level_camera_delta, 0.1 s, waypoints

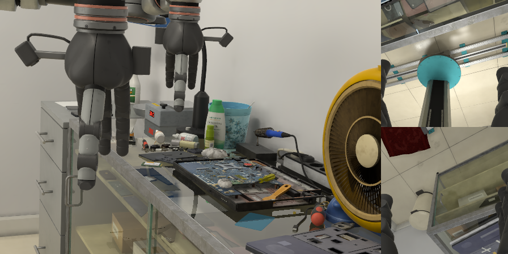R -99 186 721, 0 100 1, 0 -1 100, 126, tips 0 -75 145, 23 74 147, 0 74 147, -23 74 147. L -10 185 1226, 0 100 1, 0 1 -100, 126, tips 0 76 145, 23 -103 129, 0 -74 147, -23 -103 129. Base. Camera 411, 1 20 98, 100 -6 0

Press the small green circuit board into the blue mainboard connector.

R499498504499500500500 L499500504499500500500t500500500i500500499r500500499 B500501500
